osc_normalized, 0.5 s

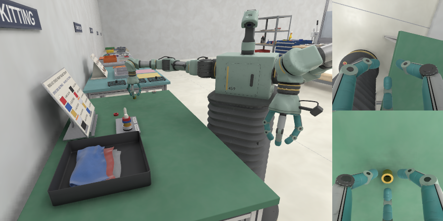R 28 -817 33, 0 0 -100, -5 100 0, 44, tips 0 -30 147, 26 15 146, -26 15 146. L 468 220 140, 17 0 -99, 99 0 17, 38, tips 0 27 146, 23 -13 146, -23 -13 146. Base. Camera 1137 245 481, -77 -53 -37, -55 83 -5

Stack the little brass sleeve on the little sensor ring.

[0.005, -0.006, -0.064, 0.000, 0.000, 0.000, 0.38, 0.000, 0.000, 0.000, 0.000, 0.000, 0.000, 0.000, 0.000, 0.000, 0.000, 0.000, 0.000, 0.000, 0.000, 0.000, 0.47, 0.000, 0.000, 0.000, 0.000, 0.000, 0.000, 0.000, 0.000, 0.000, 0.000, 0.000, 0.000]
